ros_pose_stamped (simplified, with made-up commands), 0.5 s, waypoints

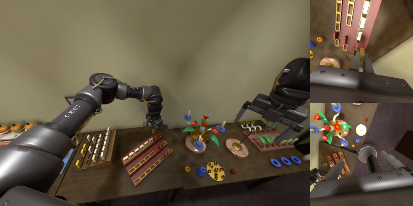R 450 -290 466, 0 0 -100, -59 -80 0, 110. L 567 123 192, 0 0 -100, 58 81 0, 10. Camera 134 19 777, 76 17 -62, 22 -97 0
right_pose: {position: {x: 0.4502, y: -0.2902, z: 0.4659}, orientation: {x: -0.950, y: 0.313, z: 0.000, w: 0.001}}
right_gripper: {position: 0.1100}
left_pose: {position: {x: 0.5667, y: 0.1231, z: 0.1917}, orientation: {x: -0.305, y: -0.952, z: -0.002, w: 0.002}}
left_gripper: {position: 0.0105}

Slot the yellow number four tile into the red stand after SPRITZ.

right_pose: {position: {x: 0.4500, y: -0.2904, z: 0.4667}, orientation: {x: -0.950, y: 0.313, z: 0.000, w: 0.001}}
left_pose: {position: {x: 0.5859, y: 0.0866, z: 0.1801}, orientation: {x: -0.319, y: -0.948, z: 0.001, w: 0.000}}
left_gripper: {position: 0.0002}
